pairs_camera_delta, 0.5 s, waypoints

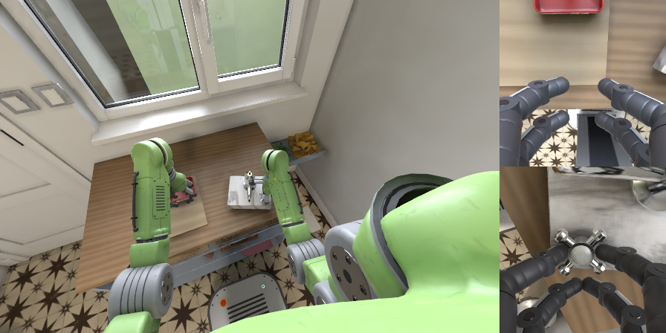R 87 133 822, 0 59 80, -6 -80 59, 24, tips 19 -20 147, 18 20 147, -18 6 147, -18 -8 147. L -254 119 678, 0 59 80, 95 -26 19, 26, tips 18 21 147, 18 -21 147, -18 -21 147, -18 21 147. Base. Camera 807, 0 -59 -80

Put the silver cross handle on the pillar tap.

R: grip=-20 thumb thumb_x=+0 thumb_y=+13 thumb_z=-4 index index_x=+0 index_y=-18 index_z=-6 middle middle_x=+0 middle_y=-19 middle_z=-10 ring ring_x=+0 ring_y=+16 ring_z=-9 | L: position x=+0 y=+0 z=+0 grip=+1 thumb thumb_x=+0 thumb_y=+0 thumb_z=+0 index index_x=+0 index_y=+0 index_z=+1 middle middle_x=+0 middle_y=+0 middle_z=+0 ring ring_x=+0 ring_y=+0 ring_z=+0 | base forward=+0 left=+0 turn_left=+0.0
